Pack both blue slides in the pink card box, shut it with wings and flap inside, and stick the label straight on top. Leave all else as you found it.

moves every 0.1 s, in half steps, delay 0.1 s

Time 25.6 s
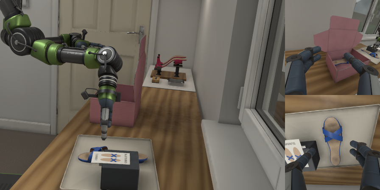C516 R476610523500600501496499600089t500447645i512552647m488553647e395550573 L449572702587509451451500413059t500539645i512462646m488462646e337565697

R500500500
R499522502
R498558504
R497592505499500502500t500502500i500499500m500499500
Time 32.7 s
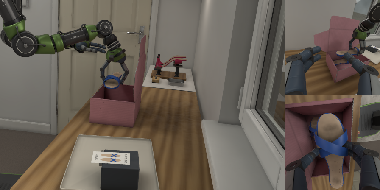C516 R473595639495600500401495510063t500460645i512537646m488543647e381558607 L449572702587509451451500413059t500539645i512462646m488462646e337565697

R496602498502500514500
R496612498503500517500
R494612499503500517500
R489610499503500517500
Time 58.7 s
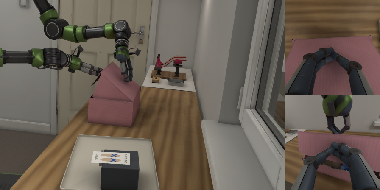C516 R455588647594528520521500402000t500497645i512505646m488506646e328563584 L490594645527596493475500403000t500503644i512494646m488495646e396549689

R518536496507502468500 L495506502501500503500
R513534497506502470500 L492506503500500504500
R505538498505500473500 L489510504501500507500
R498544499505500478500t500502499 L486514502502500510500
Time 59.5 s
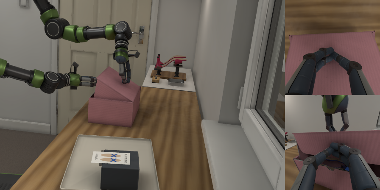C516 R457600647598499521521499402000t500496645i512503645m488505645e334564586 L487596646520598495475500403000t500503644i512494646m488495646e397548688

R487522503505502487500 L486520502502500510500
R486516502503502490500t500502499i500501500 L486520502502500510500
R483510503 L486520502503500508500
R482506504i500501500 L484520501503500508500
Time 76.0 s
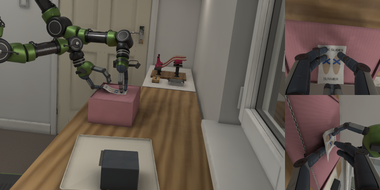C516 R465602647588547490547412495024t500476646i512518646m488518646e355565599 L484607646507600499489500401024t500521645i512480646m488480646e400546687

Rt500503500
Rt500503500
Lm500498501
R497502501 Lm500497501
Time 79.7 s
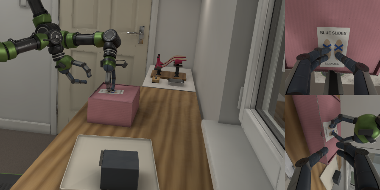C516 R442596642588547491547412495020t500481645i512518646m488518646e340565585 L468608647507600499489500401010t500513642i512486644m488485644e385555690

L453506503t500510504i500492503m500493504
Li500490503m500490504
Lt500510503i500489503m500489504
Lt500508502i500492502m500490503
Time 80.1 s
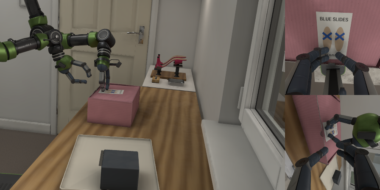C516 R442596642588547491547412495020t500481645i512518646m488518646e340565585 L462608648507600499489500401017t500517644i512481646m488484645e378558692

Lt500507502m500491503
L495510502t500506501m500491502
R496498498t500495500i500505500m500505500 L495506502t500510501i500492501m500487502
R492486489501500503500t500487500i500514500m500513500 L496480504500500500500t500519500i500482500m500477501
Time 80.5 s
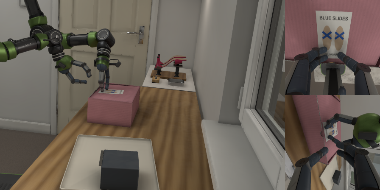C516 R442596642588547490547412495020t500481645i512518646m488518646e340565586 L462607647507600499489500401026t500522645i512478647m488480646e378559692

R486472479502500505500t500479500i500521500m500521500 L495448511499502497500t500529499i500472499m500466499
R483460471501500507500t500475500i500526500m500526500 L492418534496504485500t500527499i500473498m500464497
R480454465501500507500m500519500 L486402560494506472500t500513500i500487499m500486499
R478454464500500509500 L478404588492508462500t500502500i500497500m500501500
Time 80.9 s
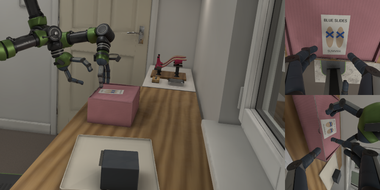C516 R440591639586549491549413495066t500458646i512541647m488541647e339565584 L461600650510599498488499401086t500551645i512451646m488446646e377559693

R478454464500500509500 L476406605493512456500t500497500i500502500m500508501
R480454465500502509500 L474410614493512452500t500497500i500502500
R480454463500502509500 L475412617492514449500
R481454461500502509500 L475414620492512449500
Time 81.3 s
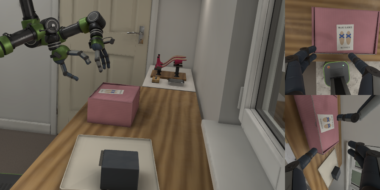C516 R437585634584553491553415495079t500451645i512548646m488547647e337564583 L459586663530595493483498402082t500550645i512451646m488451647e365563699

R480456463501500507500 L476418614493512452500
R486468475502500505500 L481440582496508464500
L488466546
R496494494
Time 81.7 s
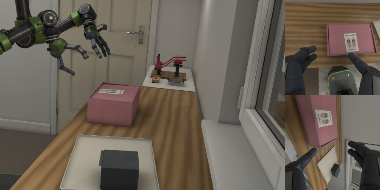C516 R434577628582557491557418494079t500451645i512548646m488547647e335564583 L456573682554583486476499403081t500549645i512451646m488451647e353565703

hold
hold
hold
hold
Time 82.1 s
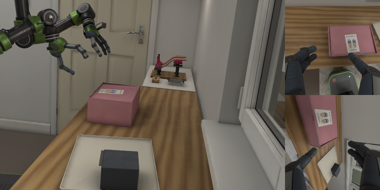C516 R434577627581557491557418494079t500451645i512548646m488547647e335564583 L456572683555582486475500403081t500549645i512451646m488451647e352565703

hold
R496500500
hold
hold
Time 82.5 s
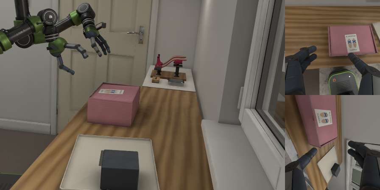C516 R434577628582557491557418494079t500451645i512548646m488547647e335564583 L456571683555582486475500403081t500549645i512451646m488451647e352565703

hold
hold
hold
hold
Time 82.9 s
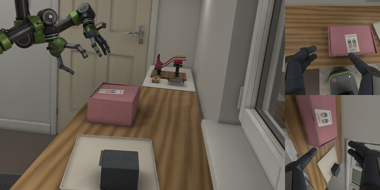C516 R434577628582557491557418494079t500451645i512548646m488547647e335564583 L456571683555582486475500403081t500549645i512451646m488451647e352565703

hold
hold
hold
hold
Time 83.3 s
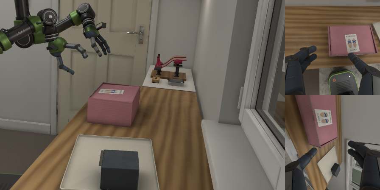C516 R434577628582557491557418494079t500451645i512548646m488547647e335564583 L456571683555582486475500403081t500549645i512451646m488451647e352565703

done
